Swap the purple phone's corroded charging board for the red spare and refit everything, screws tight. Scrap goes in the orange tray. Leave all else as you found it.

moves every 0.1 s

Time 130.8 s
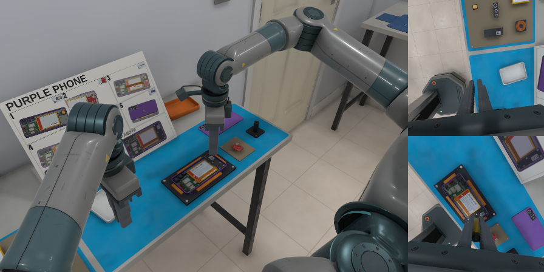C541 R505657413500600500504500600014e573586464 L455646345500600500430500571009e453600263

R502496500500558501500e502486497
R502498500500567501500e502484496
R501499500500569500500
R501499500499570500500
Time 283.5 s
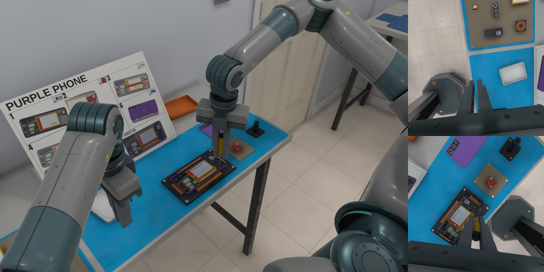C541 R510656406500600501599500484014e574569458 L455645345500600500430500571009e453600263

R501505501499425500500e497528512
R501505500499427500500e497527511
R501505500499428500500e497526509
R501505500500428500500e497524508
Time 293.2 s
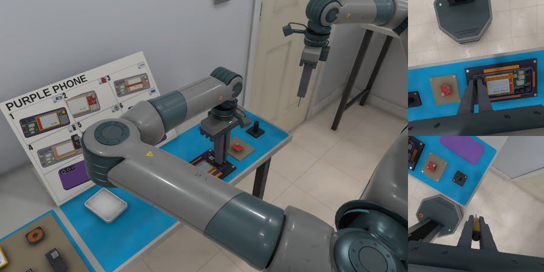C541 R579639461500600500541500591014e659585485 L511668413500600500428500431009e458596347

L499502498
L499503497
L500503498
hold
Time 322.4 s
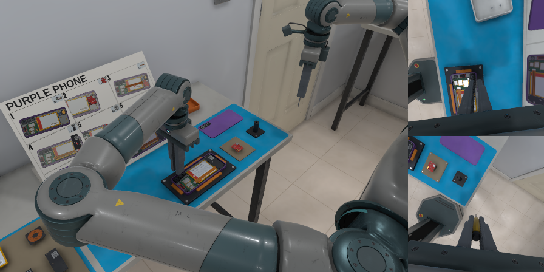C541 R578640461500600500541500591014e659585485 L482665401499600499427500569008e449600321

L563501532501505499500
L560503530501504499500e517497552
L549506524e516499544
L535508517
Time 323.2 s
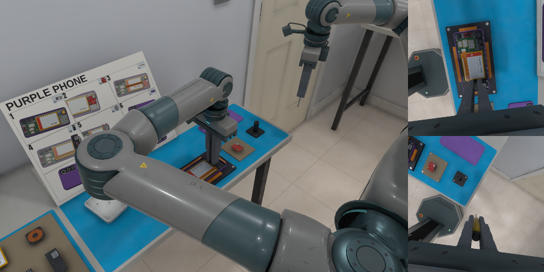C541 R578639461500600500541500591014e659585485 L505668413500600500430500572008e456600343

hold
L500501499
L500503499500501500500
L499504499
L500504499
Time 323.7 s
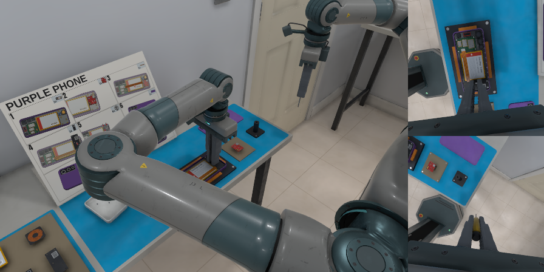C541 R578640461500600500541500591014e659585485 L505669413500600500431500572008e456601344

L500502499500500500500
hold
hold
L500499499500500500497
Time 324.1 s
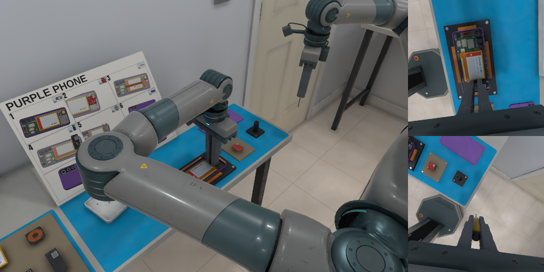C541 R578640461500600500541500591014e659585485 L505669413500600500431500572008e456601344

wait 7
L500500498
hold
hold
L500498498
L500496498
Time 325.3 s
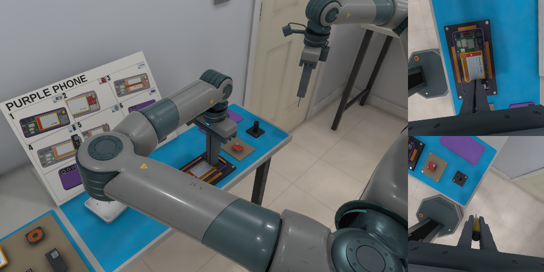C541 R578640461500600500541500591014e659585485 L505669413500600500431500572003e456601344

L500494499
L500494499
hold
hold
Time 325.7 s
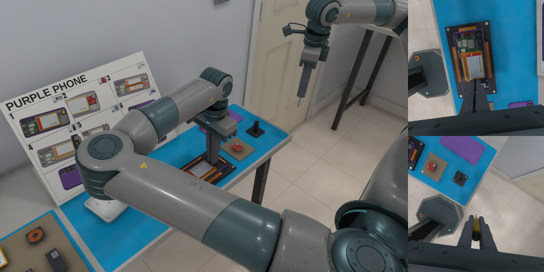C541 R578640461500600500541500591014e659585485 L505668413500600500431500572003e456600344

hold
L491494494
L481490488
L464489479500498500500
L451492471500496500500
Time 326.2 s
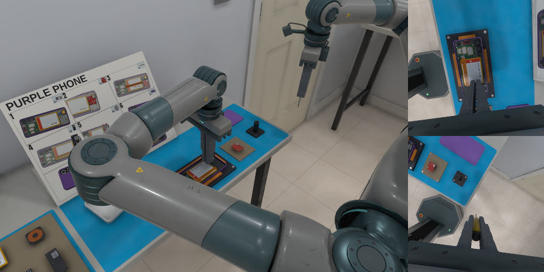C541 R578640461500600500541500591014e659585485 L499665410500600500431500572003e454600338

L442496466500495500500
L438498464500495500500
L437499463500495500500e488504445
L437499463500495500500e491503447
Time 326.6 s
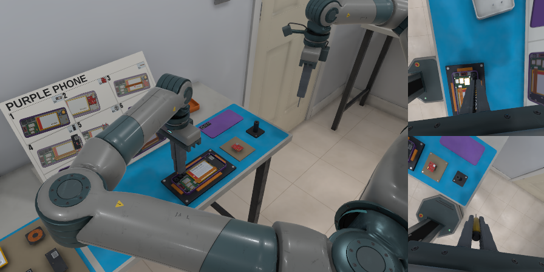C541 R578639461500600500541500591014e659585485 L478665398501600500426500568003e448601319

L437499463500495501500e494502450
L437500463500494501500e496505454
L437499464499494501500e498505458
L437499464499494500500e500503462
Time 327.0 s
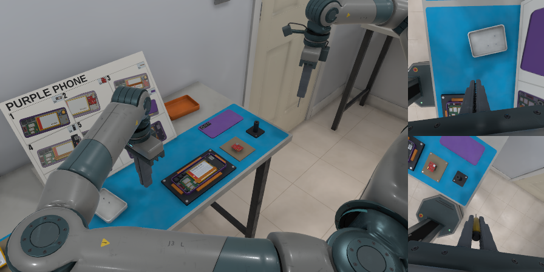C541 R578639461500600500541500591014e659585485 L456665386500600500422500563003e446602301

L438501464500495501500
L441503466500496501500
L453508472500497501500
L466511479
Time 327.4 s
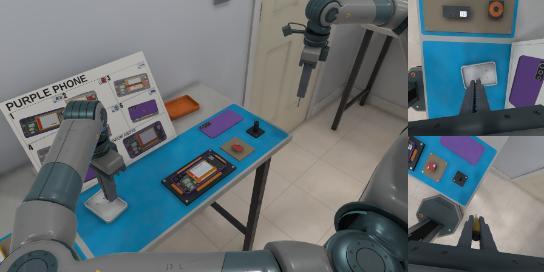C541 R578639461500600500541500591014e659586485 L435666375501600500419500558003e447604290

L482509489
L492504495
hold
hold
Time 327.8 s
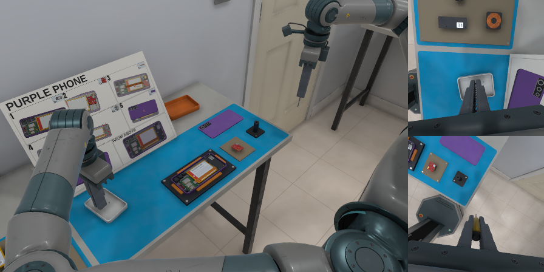C541 R578639461500600500541500591014e659586485 L430668372500600500418500558003e447605288

hold
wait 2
L502498501
hold
hold
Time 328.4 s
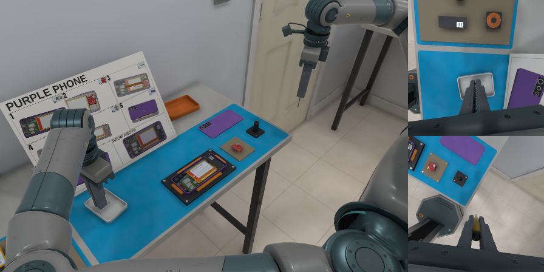C541 R578639461500600500541500591014e659586485 L430668372500600500418500558003e447605289

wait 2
L501503499
L501507499
L501510499
L501508500
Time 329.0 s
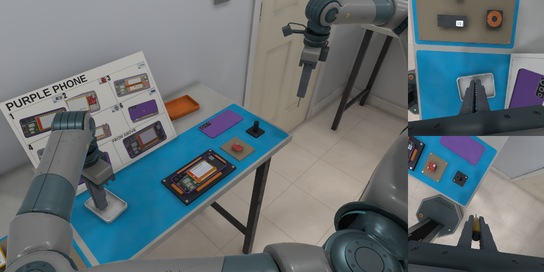C541 R578639461500600500541500591014e659586485 L430670372500600500418500558003e447606288

L501506500
hold
L501501499
hold
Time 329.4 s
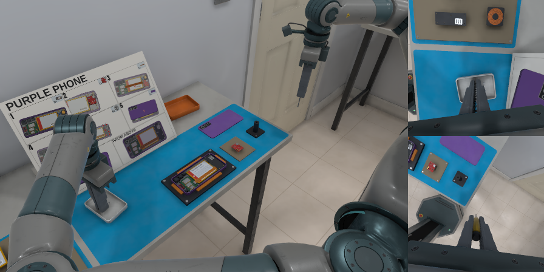C541 R578639461500600500541500591014e659586485 L431672372500600500418500558003e447607289

hold
hold
L501499499500500500509
hold
hold
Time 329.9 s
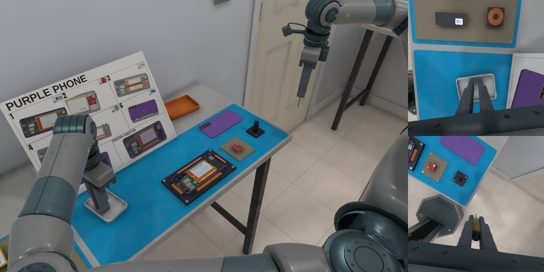C541 R578639461500600500541500591014e659586485 L431672372500600500418500558012e447607288

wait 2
L500496500
L501492500
L502485501
L505480502500500500497
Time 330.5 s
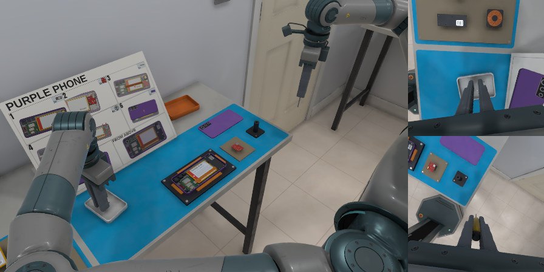C541 R578639461500600500541500591014e659586485 L431669372500600500418500558012e447606289

L518481512500501500500
L534486522500503500500e499490520
L547492531500505500500
L553495535500505500500
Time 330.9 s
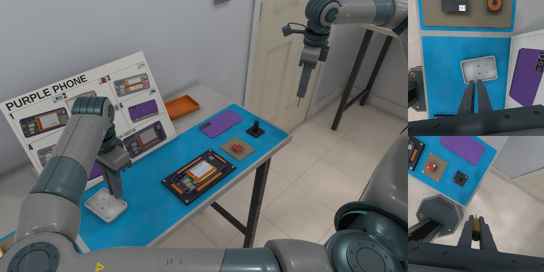C541 R578639461500600500541500591014e659585485 L442665380500600500421500561009e446603294

L555498536500505500500
L556499536500504500500
L555499536500504499500
L555499536500505499500
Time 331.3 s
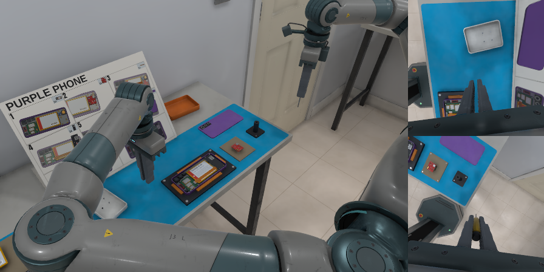C541 R578640461500600500541500591014e659585485 L461665393500600500424500565009e447602307

L555499536500505499500e506497548
L555500536500505500500e508494548
L555499536501504500500
L555500535501504500500
